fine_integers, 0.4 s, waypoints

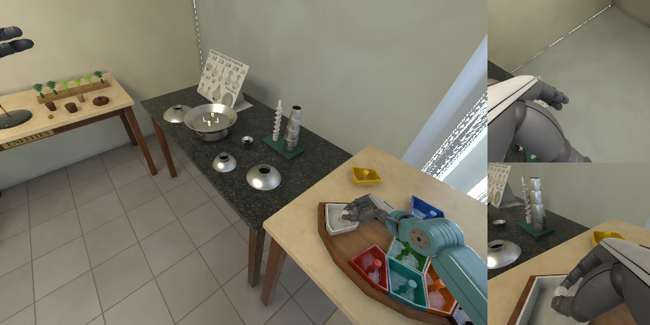R 540 -212 61, 15 59 -79, 97 -25 0, 5, tips 16 32 124, 16 59 125, 6 45 63. L 365 400 529, 54 -83 17, -84 -53 9, 96, tips 15 12 123, 21 -106 124, 4 -106 125. Base. Camera 124 17 609, 71 15 -69, 20 -98 0
54028,-21171,6124,-20933,-16200,-7122,535,1611,3181,12413,1565,5896,12536,637,4536,6297,36488,40031,52867,14660,-7076,16615,9600,1512,1193,12311,2122,-10562,12426,408,-10615,12531,0,0,0

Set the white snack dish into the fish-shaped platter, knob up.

53952,-21186,5844,-20939,-16207,-7121,710,1604,3039,12425,1568,6025,12566,632,4548,6304,36470,40046,52869,14657,-7076,16617,9600,1511,1192,12311,2123,-10561,12426,408,-10614,12531,-10,-27,0
